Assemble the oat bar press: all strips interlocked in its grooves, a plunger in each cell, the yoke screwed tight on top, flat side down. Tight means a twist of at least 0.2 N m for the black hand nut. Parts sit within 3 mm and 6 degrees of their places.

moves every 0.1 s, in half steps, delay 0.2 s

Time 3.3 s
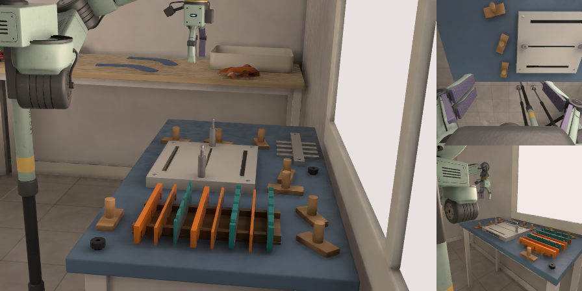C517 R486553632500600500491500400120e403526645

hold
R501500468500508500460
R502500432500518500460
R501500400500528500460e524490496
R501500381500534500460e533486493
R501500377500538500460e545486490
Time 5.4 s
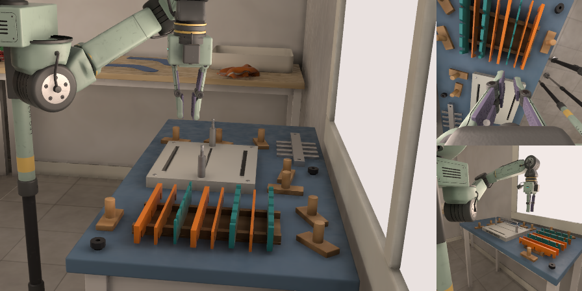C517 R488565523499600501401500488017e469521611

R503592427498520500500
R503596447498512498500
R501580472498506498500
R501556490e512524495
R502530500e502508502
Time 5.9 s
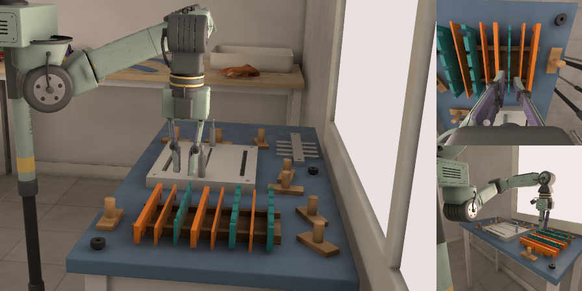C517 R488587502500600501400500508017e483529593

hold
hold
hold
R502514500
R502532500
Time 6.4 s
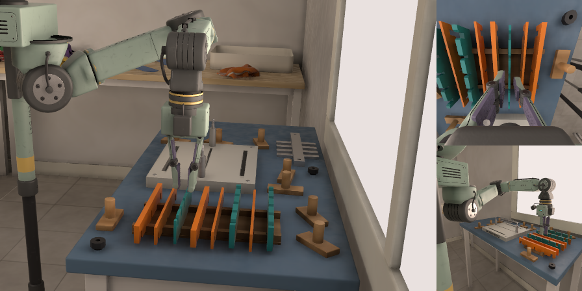C517 R488593502500600500400500508017e484532592

R500546500
R500546500
R498534500e504512498
R500520500500500500483e500500500
hold
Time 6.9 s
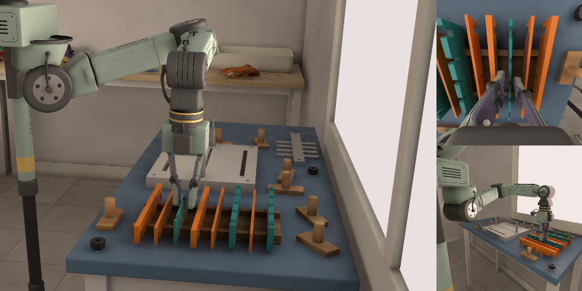C517 R489602502500600500400500508017e486536592

R500502500
hold
hold
hold
hold
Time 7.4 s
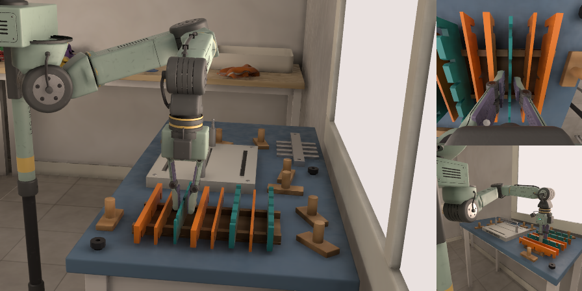C517 R489604502500600500400500508016e486536592

hold
hold
hold
hold
hold
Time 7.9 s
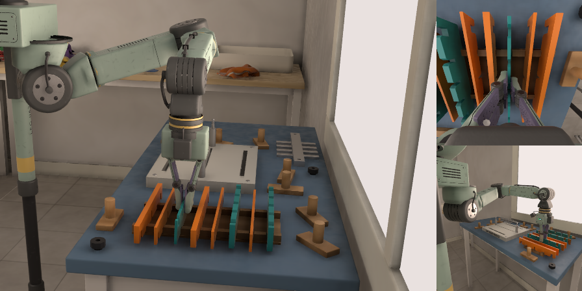C517 R488604502500600500400500508005e486536592

R500494500
R500468502
R501438508
R505416530
R507406552e464460549
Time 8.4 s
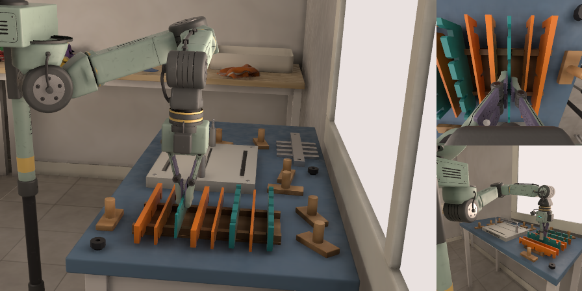C517 R489599502500600500400500508004e486535592

R509414576500500500500
R510428593
R512450605e445500585
R514462611e440508588
R515472617e436516586
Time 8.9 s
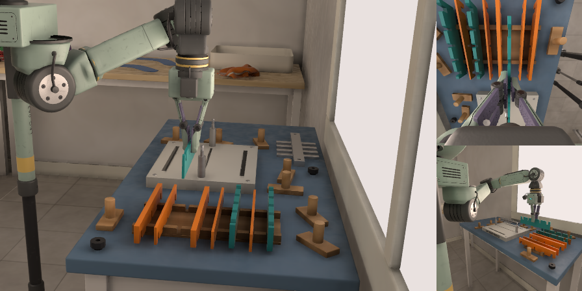C517 R491577520501600499400501508004e476528607

R515480621e433524580
R515488617e432524572
R515492619e416500566
R515496619e413498558
R513500621e410496550
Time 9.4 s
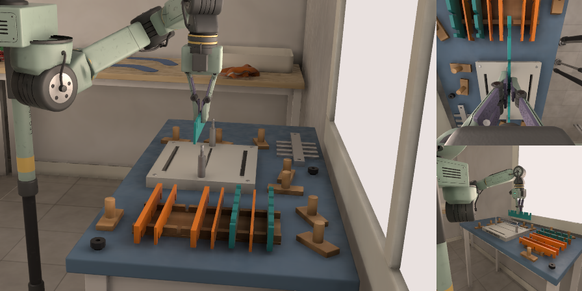C517 R494571552500600499400500508004e458533629

R514512615e415498542
R513522603e433512534
R508542570e460530526
R505564534e484536518
R503584510e497542512
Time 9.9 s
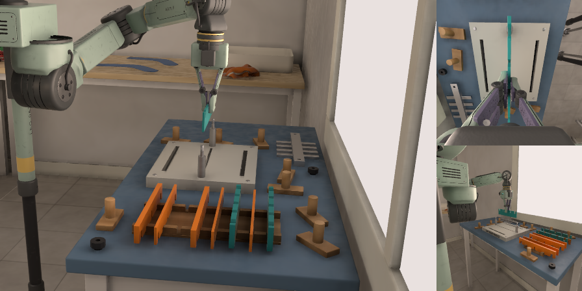C517 R498574582500600499400500508004e435534642

R500594500e501546510
R500582498e499538508
R500554498
R498526500
hold
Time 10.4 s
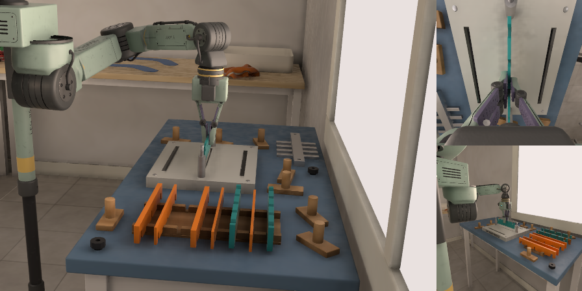C517 R498595585500600500400500508004e433545646

R500500500
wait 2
R500500500
R500504500
R500508500500502500500
R500510500
R500510500
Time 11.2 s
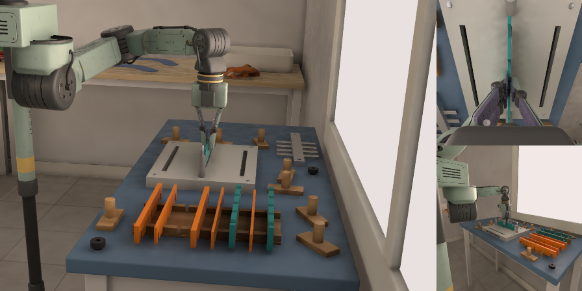C517 R498598584500600500400500508004e433547646

R500510500
R500512500
R500512500
R500510500
hold
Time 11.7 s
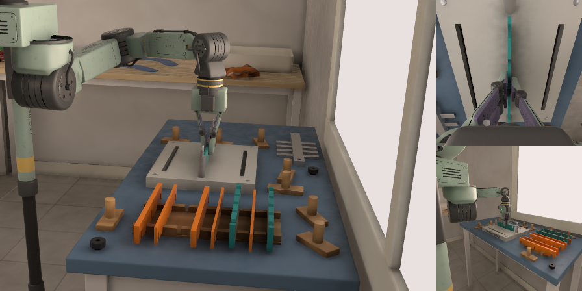C517 R498601584500600500400500509004e433548647

hold
R500500500500500500511
hold
hold
hold
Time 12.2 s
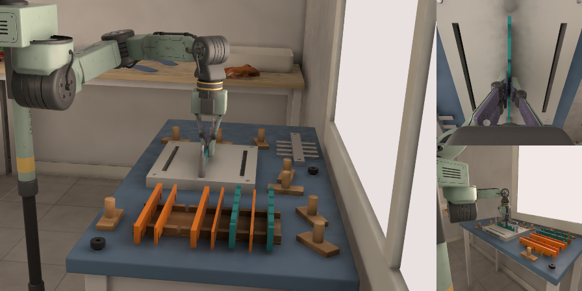C517 R498602584500600500400500509006e433549647

hold
R500478500
R500448498500500500505
R504428478e515458489
R509426447e540448474
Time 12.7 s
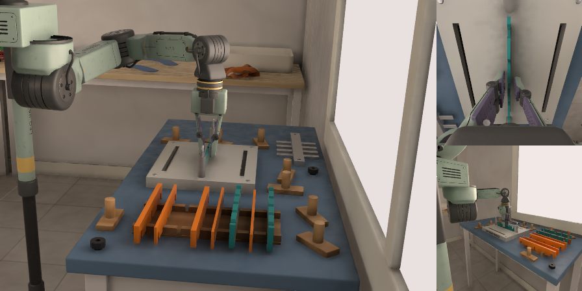C517 R498599584500600500400500509017e433547646

R515442418e565454462
R521460398e582458448
R522476386e587464440
R521486382e586468432
R521492380e587476424
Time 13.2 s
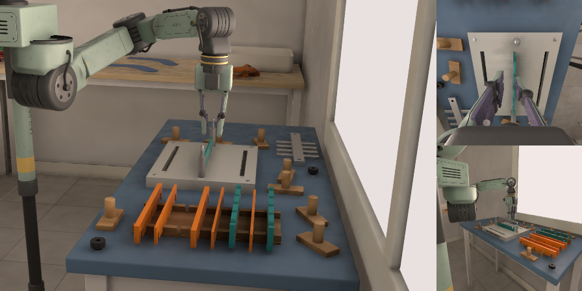C517 R501584568500600500400500509022e446536638

R521498382e579482423
R521502380e576484413
R522502384e568486409
R522504384e564492406
R523508381498498500500e559498400
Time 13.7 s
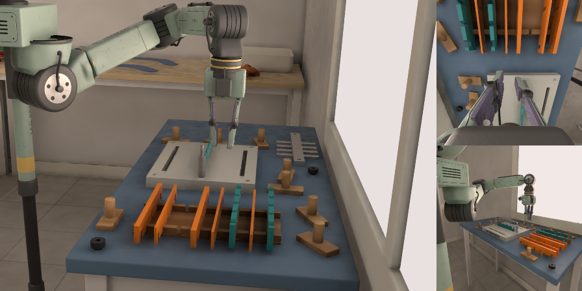C517 R507582536500600501400500509022e469530617

R522522386e551506403
R521536396e544516410
R515542426
R508542459
R503530488
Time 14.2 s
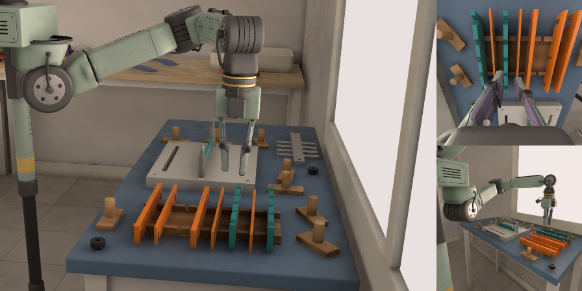C517 R513586505499600501400499508022e484530590

R502514498
hold
hold
hold
hold
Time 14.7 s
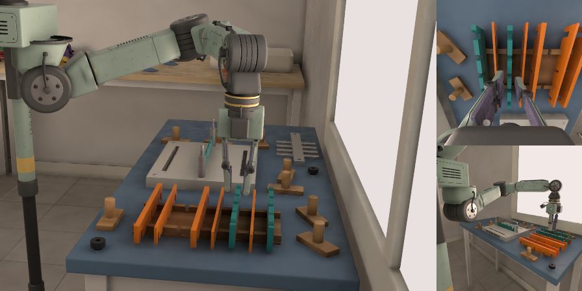C517 R514592500499600500400500508022e487533586

hold
hold
R498516500
R498532498
R500546500e504514502
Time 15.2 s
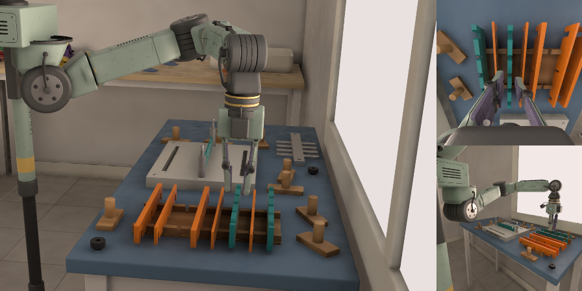C517 R514592500500600500400500508022e487533586

R500548500
R500536500
R500520498500500498478
R500508500
hold
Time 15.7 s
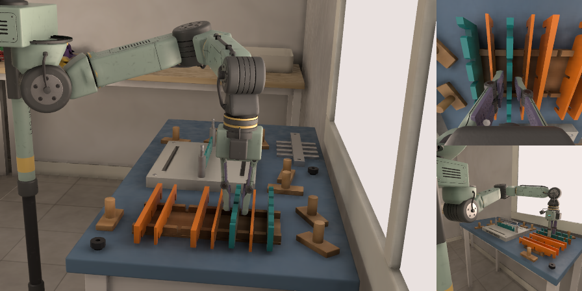C517 R514603500499600500400500508022e488538586

hold
hold
hold
hold
hold
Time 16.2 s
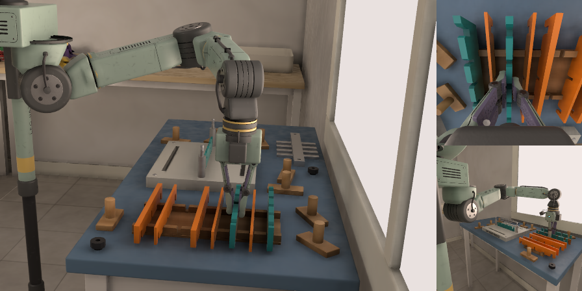C517 R514604500500600500400500508010e488538587

R500494500
R498468502
R497436508
R487412531e476452526
R475404556e464448549
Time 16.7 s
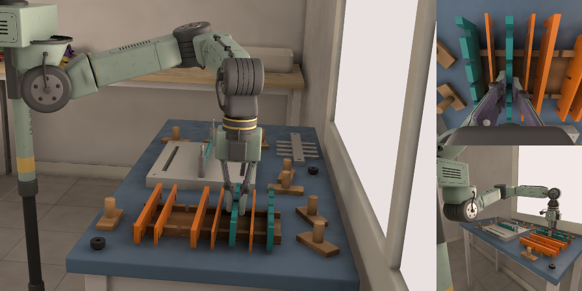C517 R514601500500600500400500508010e488537587

R463418582e455460574
R457442596e448476587
R454460609e439486598
R452474611e434498596
R448484615e425506599
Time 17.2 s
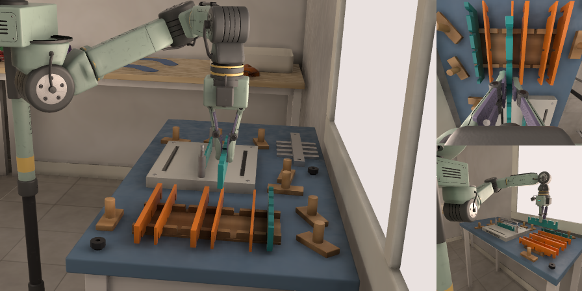C517 R505579519501600499400501508010e474526608

R448492615e418516596
R448498617e412524592
R448504617e405532587
R448510617e399540581
R448518615e388538572
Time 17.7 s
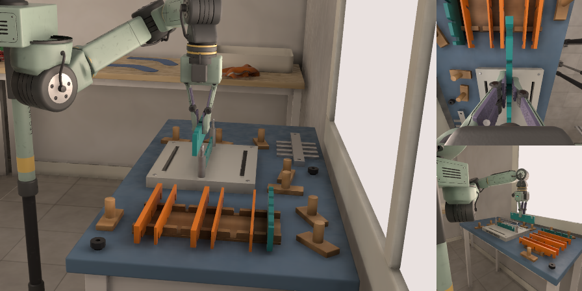C517 R493576546501600499400501508010e457529629

R450530609e373520560
R453544605e374526548
R460564590e393550540
R468578569e420562527
R482570540e453548514
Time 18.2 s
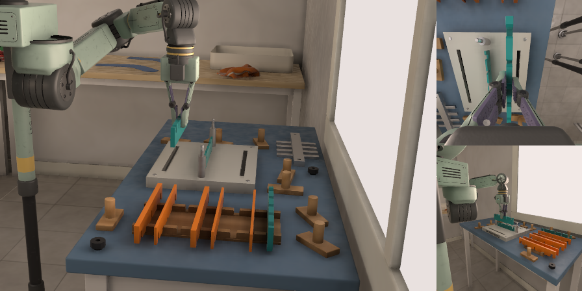C517 R478584579501600500400501508010e419542649

R491554517e480532506
R498528502
hold
hold
hold
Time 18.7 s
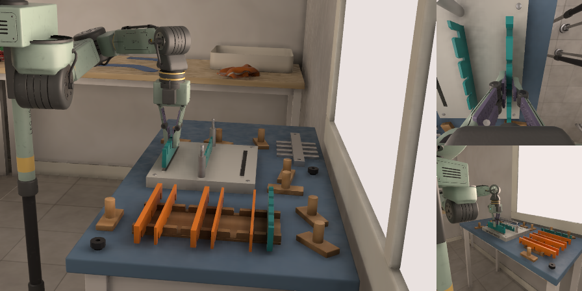C517 R475598586500600500400500508010e413549651

hold
R500500502500502500500
R500504502
R500508500
R500510500
R500510500
R500512500
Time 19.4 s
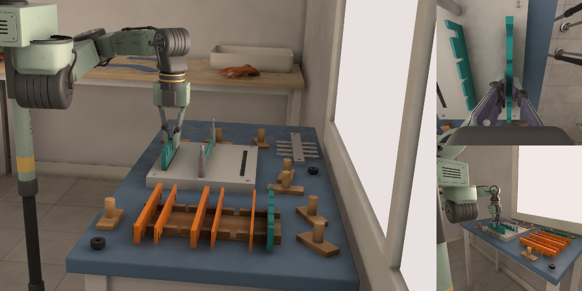C517 R475599586500600500400500509010e413551651

R500512500
R500510500
R500506500
hold
hold
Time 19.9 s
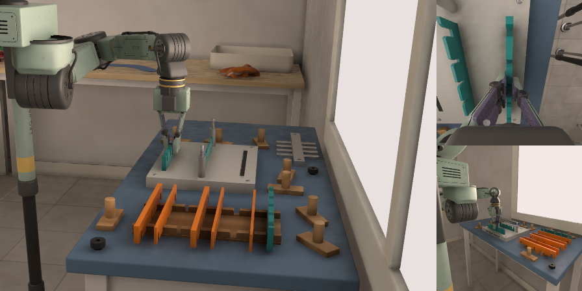C517 R475602586500600500400500509010e413552651

R500500498500500500512
hold
R500500500
hold
hold
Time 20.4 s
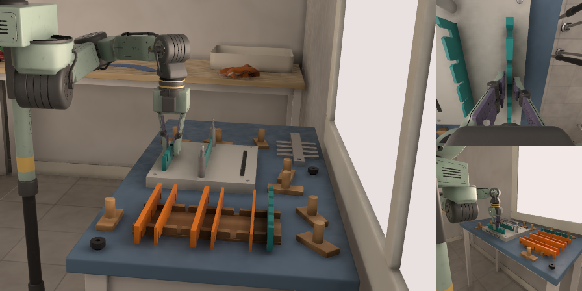C517 R475602586500600500400500509022e413552651

R500480500
R500452500
R511434485e521454492
R523430464
R538438436
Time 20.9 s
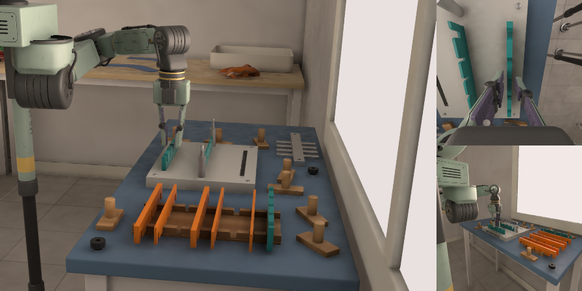C517 R476594585501600500400501509022e414547651

R551456419
R560474408e612452452
R561484402e609454442
R561492402e605464436
R562498404e598476431
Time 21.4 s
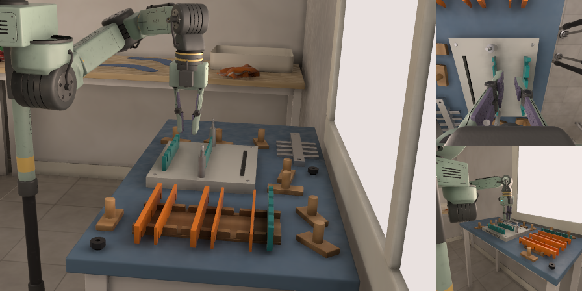C517 R489582564500600500400500509022e442533639

R562500404e592482427
R562500404e585486422
R561500402e581490416
R560502404e574496413
R562502404e566498412
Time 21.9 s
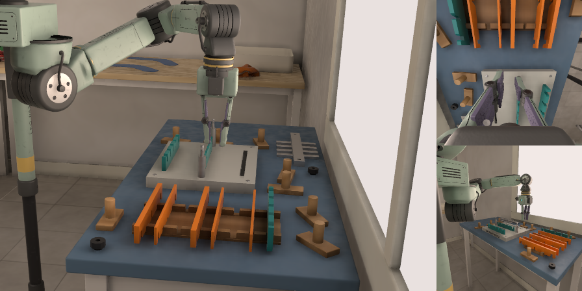C517 R506582537500600500400500509022e467528618

R563504402e562500406
R562508406e554506407
R562512404e549512403
R556524413e542520408
R551536421e535528419
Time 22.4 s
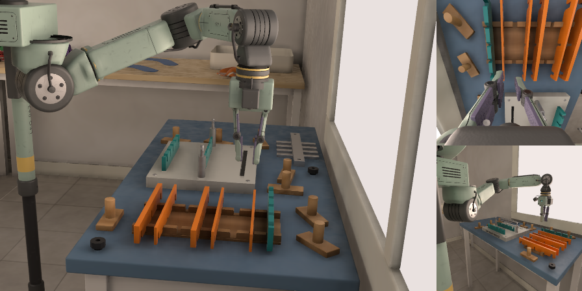C517 R521583514500600500400499509022e481528598

R537542446e523524444
R520542472
R509530491
hold
R500502502500498500500
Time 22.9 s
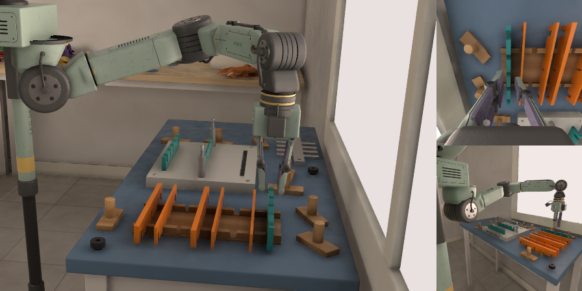C517 R530592498500600500400500509022e489534579

hold
R500502500
R500512500
R500528500
R500542500
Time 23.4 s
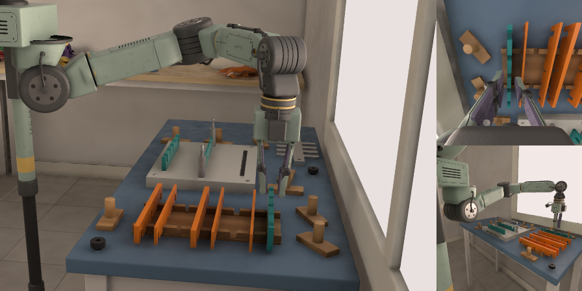C517 R531593498500600500400500508022e489535579

R502550500
R500542500e504516502
R500526500500500500478e500504502
R500510500e500502502
R500502500
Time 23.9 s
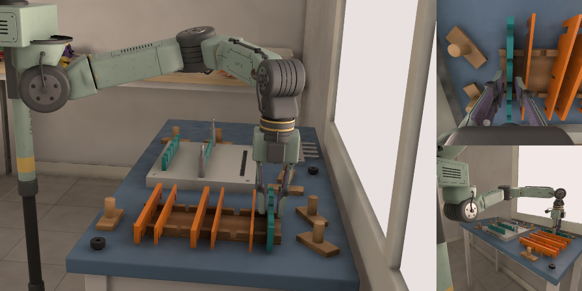C517 R531604498500600500400500508021e491540579

hold
hold
hold
hold
hold
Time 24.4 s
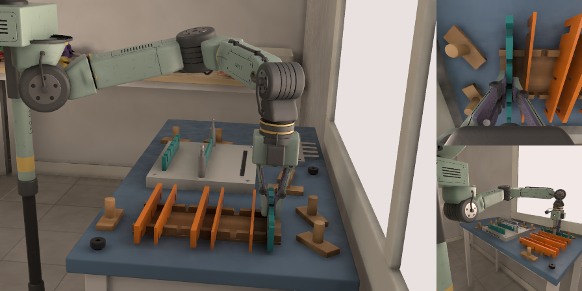C517 R531604498500600500400500508010e491540579

hold
R500482502
R498454504
R496440526
R493442559e476466550
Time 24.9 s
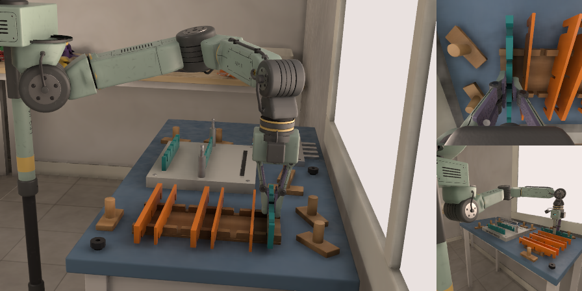C517 R531601499500600500400500508010e491540579

R492456589e469472577
R489472605e464484590
R488486614e458492594
R486494616e452498593
R486498616e448500587
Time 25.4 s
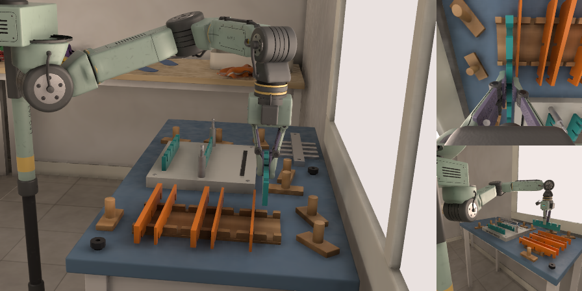C517 R528589522501600500400501508010e481532600

R486500616e443502583
R489500618e441504580
R488500616e438508574
R487502618e436508568
R486506616e435512562
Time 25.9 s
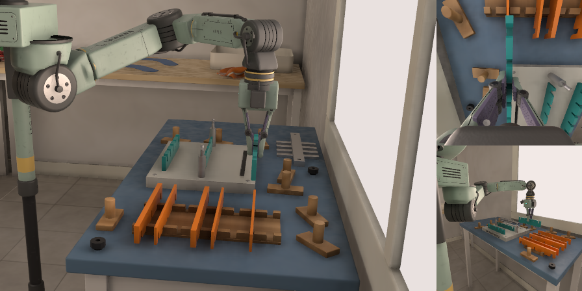C517 R524589554500600500400500508010e466533623

R490516607e439516556
R491528597e444520547
R493534573e459520534
R495534539e480518518
R497526514e493512509
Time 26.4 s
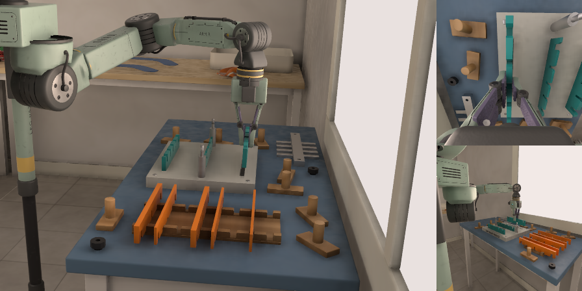C517 R521594581500600500400500508010e450538637

Re500506502
hold
R500500500
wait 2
R500502500500502500500
R500506500
R500508498
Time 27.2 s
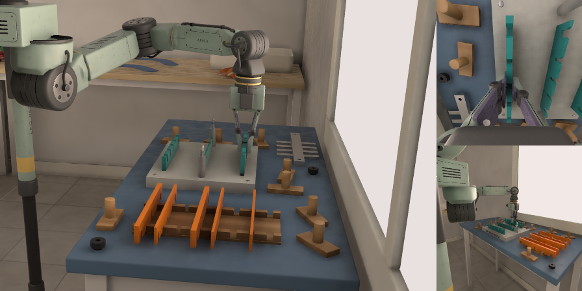C517 R521598583500600500400500508010e449540638

R500510498
R500512500
R500512500
R500510500
R500510500
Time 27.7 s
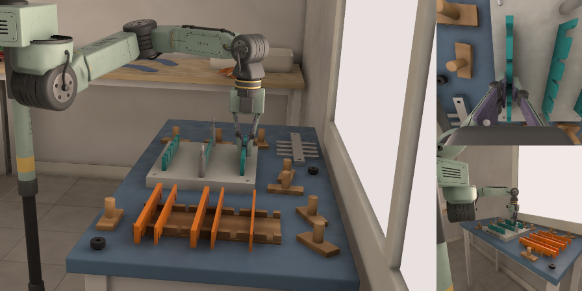C517 R521600583500600500400500509010e449542638

hold
hold
R500502500500500500512
hold
hold
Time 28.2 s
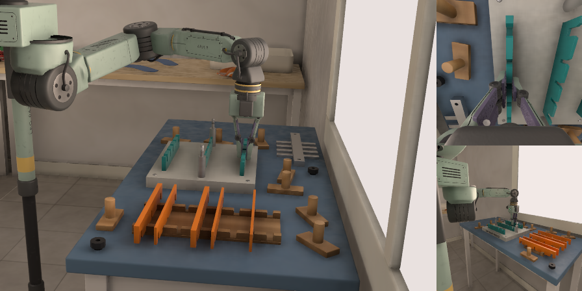C517 R521602583500600500400500509010e450543638

hold
R500496500
R500476500e498482496
R500452498500500500495e497472494
R501446488e501472492
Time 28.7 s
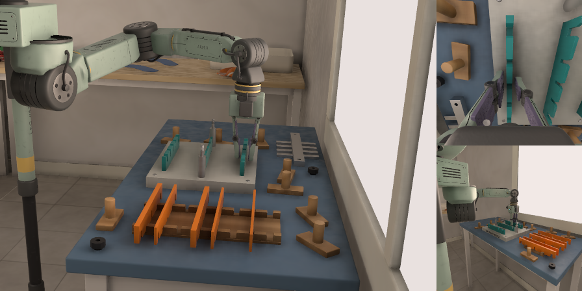C517 R521602583500600500400500509022e450543638

R499454472e513476485
R501470440e532480473
R502484407e549480459
R500494392e558484451
R499498384e561488444
